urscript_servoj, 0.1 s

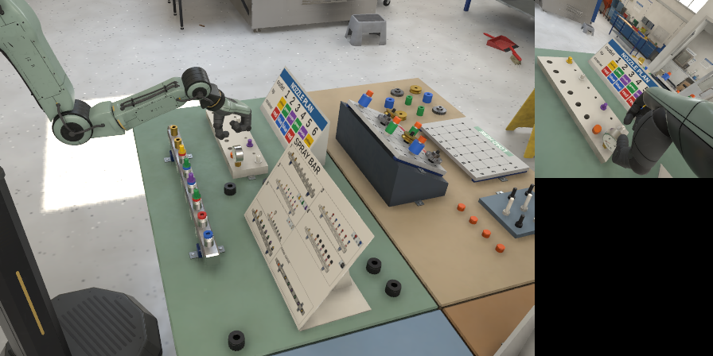R joints 35 8 103 17 -76 -26, 562 -248 144, 3 0 -100, 99 -15 3, 12, tips 22 34 128, 23 78 131, 8 52 89, -13 48 79. Torso joints 823. Base. Camera -339 -1176 977, 60 52 -61, 67 -74 3
servoj([0.6168, 0.1474, 1.7942, 0.2982, -1.3286, -0.4505])
rq_move(229)
set_thumb([0.022, 0.034, 0.128])
set_index([0.023, 0.078, 0.131])
set_middle([0.008, 0.052, 0.089])
set_ring([-0.013, 0.048, 0.079])
set_torso([0.823])
set_base([0.000, 0.000, 0.0000])

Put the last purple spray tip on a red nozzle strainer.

servoj([0.5351, 0.2039, 1.6708, 0.2589, -1.2343, -0.3929])
rq_move(228)
set_middle([0.008, 0.053, 0.089])
